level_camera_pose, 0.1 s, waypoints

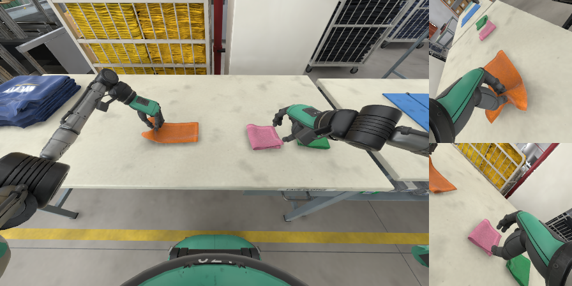R 218 342 316, -7 96 25, -25 -26 93, 42, tips 15 18 124, 24 75 126, 6 76 125, -10 40 66, -22 39 59. L -252 439 428, -3 100 -1, -100 -3 -2, 1, tips 16 -36 125, 24 -51 125, 8 -52 126, -10 -43 56, -22 -41 51. Base. Head 0 45. Camera 1282, 0 79 61, 100 0 0
R555585329493596525475474593042t500500500i500500500m500500500r500500500l500500500 L437610357497600499400497498001t500500500i500500500m500500500r500500500l500500500 B500500500 E500500

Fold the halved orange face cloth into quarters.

R555585329493597525475474593043 L439607357500600499400500497000t504466483i496516493m497517490l501501501 E501497
